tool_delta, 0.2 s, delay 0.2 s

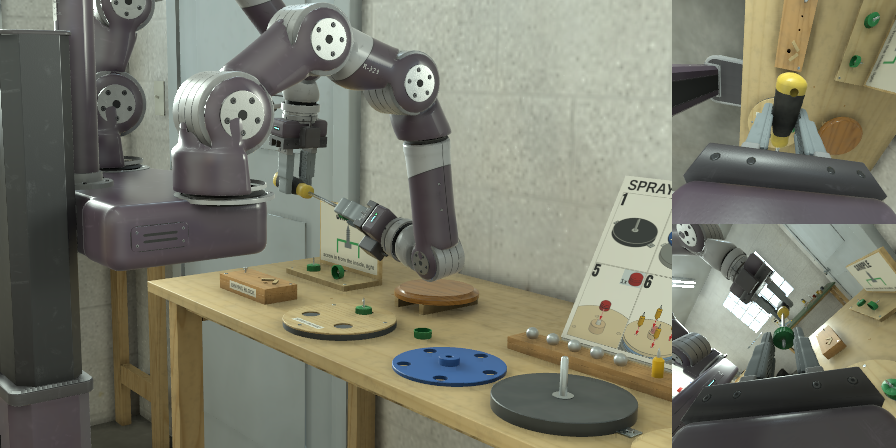R 26 246 1560, -59 -17 79, 57 61 55, 29. L -73 216 1689, -7 99 8, 80 1 60, 33. Base. Camera 447, 0 17 99, 100 -1 0

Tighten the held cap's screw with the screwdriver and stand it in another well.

R500500500499500424490 L492500502500500500468
